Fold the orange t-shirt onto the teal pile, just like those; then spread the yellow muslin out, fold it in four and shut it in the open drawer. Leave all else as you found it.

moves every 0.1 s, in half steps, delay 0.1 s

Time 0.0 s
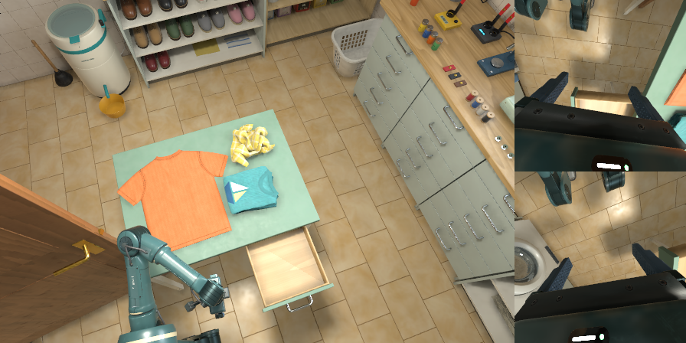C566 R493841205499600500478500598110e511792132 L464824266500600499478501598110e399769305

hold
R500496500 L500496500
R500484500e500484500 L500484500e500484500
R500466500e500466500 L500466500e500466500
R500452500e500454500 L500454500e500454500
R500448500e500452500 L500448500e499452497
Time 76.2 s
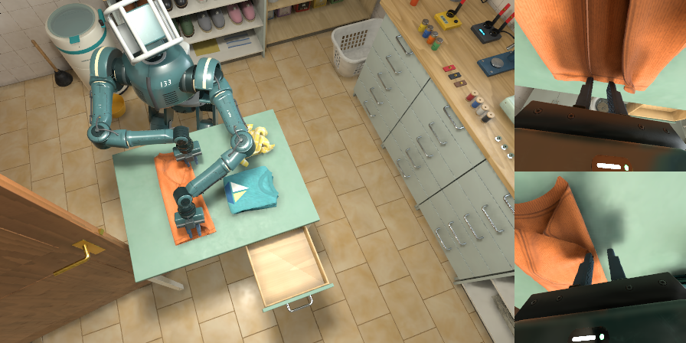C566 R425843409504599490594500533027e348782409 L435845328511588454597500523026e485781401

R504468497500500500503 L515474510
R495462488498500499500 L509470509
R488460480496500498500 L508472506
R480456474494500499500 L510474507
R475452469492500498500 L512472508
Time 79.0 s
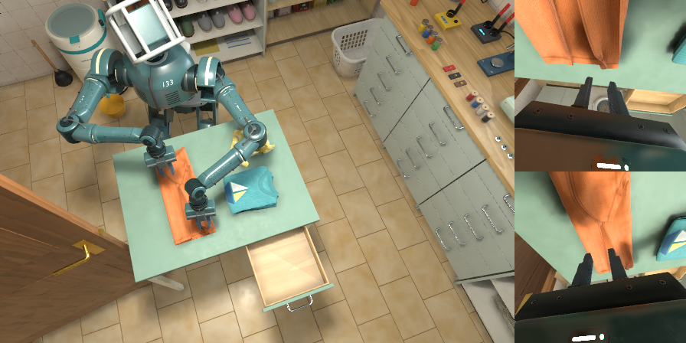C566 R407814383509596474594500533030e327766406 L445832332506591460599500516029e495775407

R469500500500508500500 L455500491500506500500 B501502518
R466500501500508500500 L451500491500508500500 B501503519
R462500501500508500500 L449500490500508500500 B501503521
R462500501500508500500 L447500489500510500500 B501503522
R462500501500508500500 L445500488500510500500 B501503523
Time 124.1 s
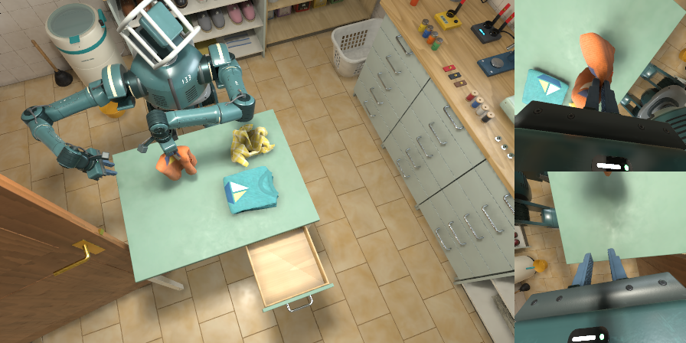C566 R353809386529593522541509409029e284776424 L415786393495600500445497583006e485750422

L530486493497486501500e523482516
L533486492497484501500e527472522
L535486493498484499500e526478520
L535488493498484499500e526490515
L538490492497482501500e528494516
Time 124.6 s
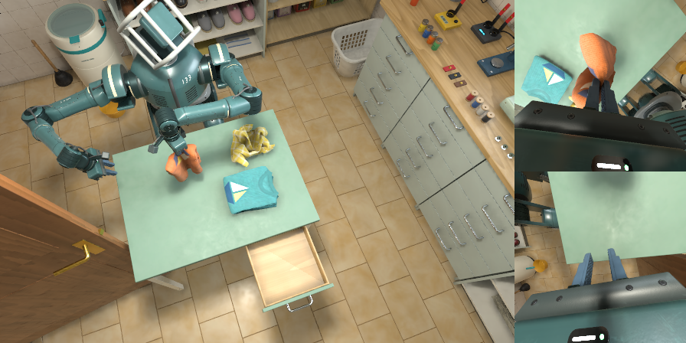C566 R353809386529593522541509409029e284777424 L424782391495600497433499575006e492745426

L540490491497482501500
L541490489497482501500
L544494489498480499500
L547496488500480500500
L549496487500480500500
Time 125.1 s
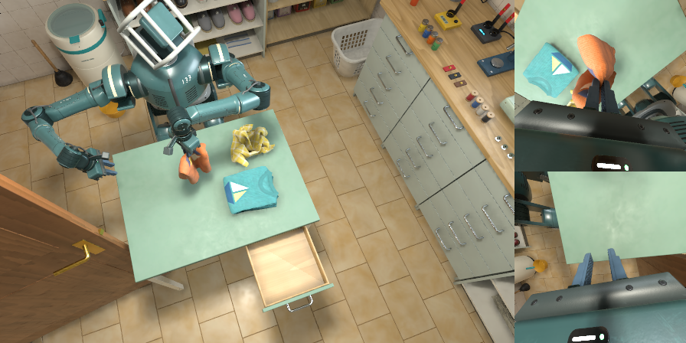C566 R353809386529593522541509409029e284777423 L435780388496600494421500562006e500745430

L550494485500480500500
L553494484498480499500
L554496482497480501500
L556496483497478501500
L558496482500478500500
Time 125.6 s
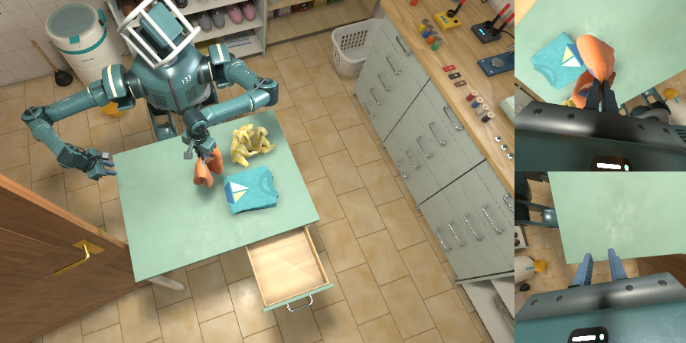C566 R353809386529593522541509409029e284777423 L449779384496600492411500546006e507746435

L558496482500478500500
L556498483498480499500
L558498487498478499500
L559498490498478499500
L558498491499478502500
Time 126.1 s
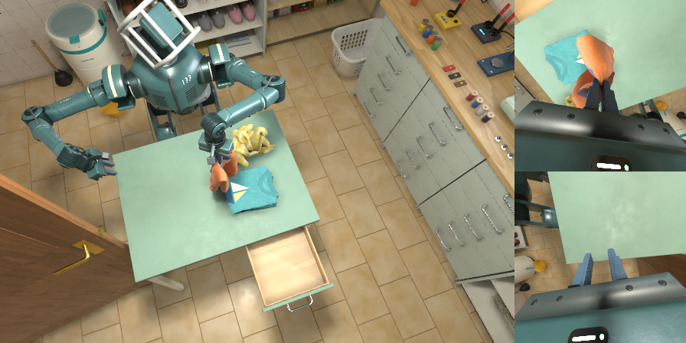C566 R353809386529593522541509409029e284777423 L465778380498600491404500527006e513747440

L557498493499478502500
L555498497498480499500
L555498501498482499500
L556500504498482499500
L555500506498484499500
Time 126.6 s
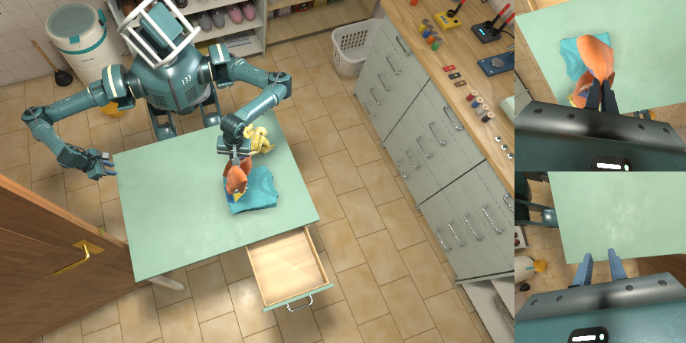C566 R353809386529593522541509409029e284777423 L480778379499599489400500508006e519749445

L555500507500486500500
L555500507500486500500
L555502507498486499500e520500528
L554502509498486499500
L553500511498488499500
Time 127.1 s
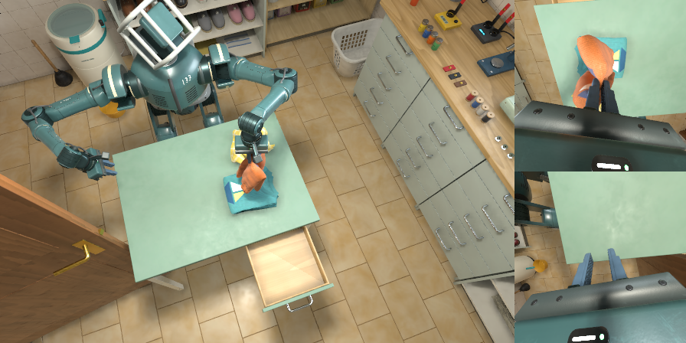C566 R353809386529593522541509409029e284777423 L495778381501599488400500495006e525750452

L554502509498488499500
L551502510500488500500
L549502509500488500500
L548502511498488499500
L546502510498488499500
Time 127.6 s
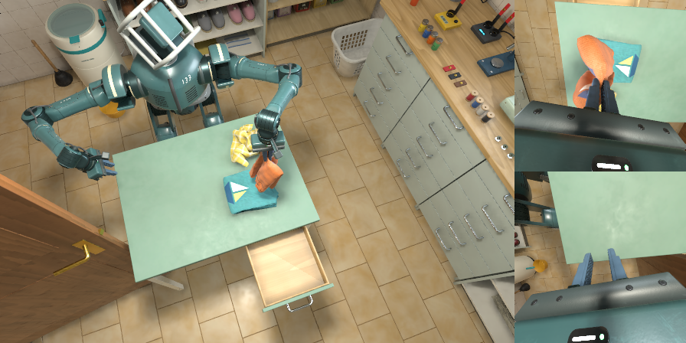C566 R353809386529593522541509409029e284777424 L509778383502599487401500483006e529752458

L544502511500488500500
L540502509500490500500
L538506508498494499500
L538508510500496500500
L536510509500496500500
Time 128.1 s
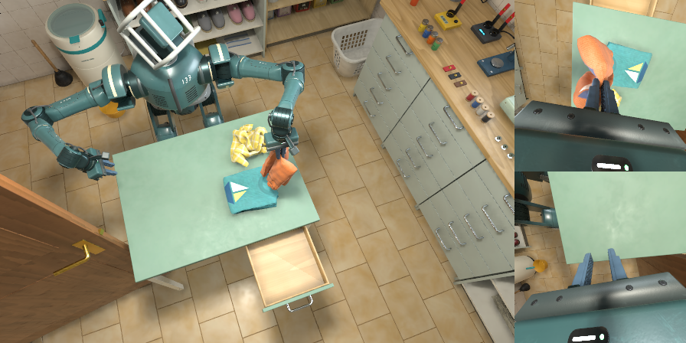C566 R353809386529593522541509409029e284777423 L520779386504599487403500475006e532754462

L532512507
L529512508
L527512509500498500500
L525512508
L523510507
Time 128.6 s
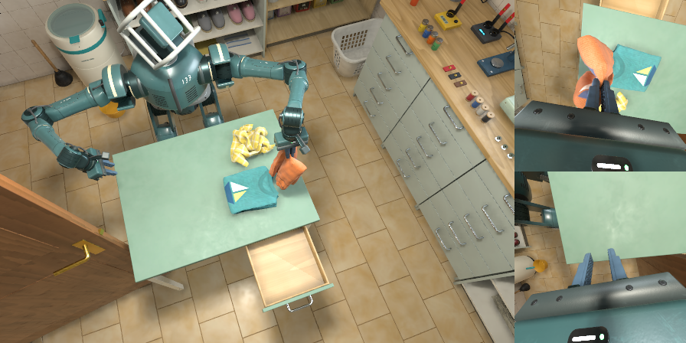C566 R353809386529593522541509409029e284777423 L529783388504599487404500473006e534757466

L513506505
hold
L500500500
hold
hold
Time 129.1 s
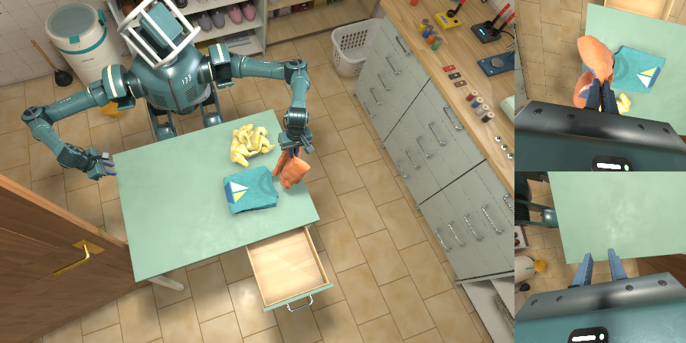C566 R353809386529593522541509409029e284777423 L531784389504599487404500473006e534757467

hold
hold
hold
hold
hold
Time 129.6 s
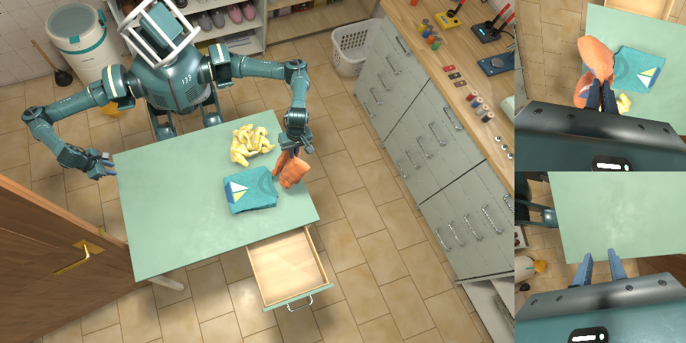C566 R353809386529593522541509409029e284777423 L531784389504599487404500473006e534757467

hold
hold
hold
hold
hold
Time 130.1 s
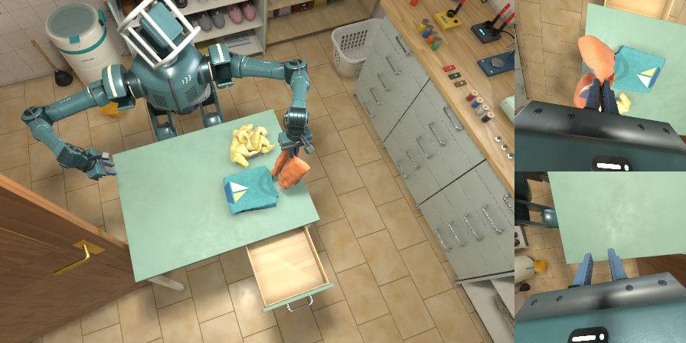C566 R353809386529593522541509409029e284777423 L531784389504599487404500473006e534757467

hold
hold
hold
hold
hold
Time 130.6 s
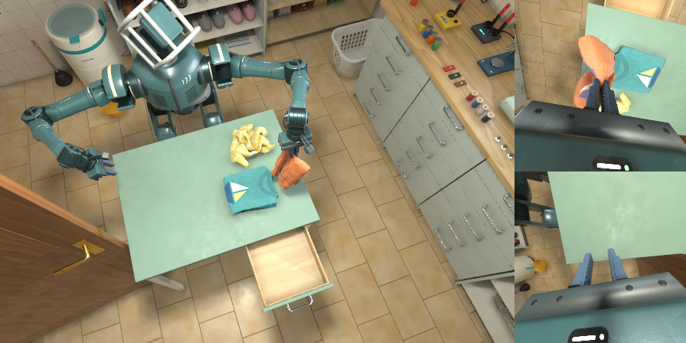C566 R353809386529593522541509409029e284777423 L531784389504599487404500473006e534757467

hold
hold
hold
hold
hold
